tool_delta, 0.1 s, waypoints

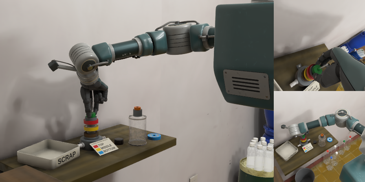R -152 292 1154, 0 100 5, 15 -5 99, 21, tips 15 29 124, 22 65 125, 5 64 125, -10 40 61, -21 39 55. Base. Camera 412, 0 19 98, 100 0 0

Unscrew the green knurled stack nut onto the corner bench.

R499500500500499489486t505539480i498478491m500479489r500500497l500500498 B500500500
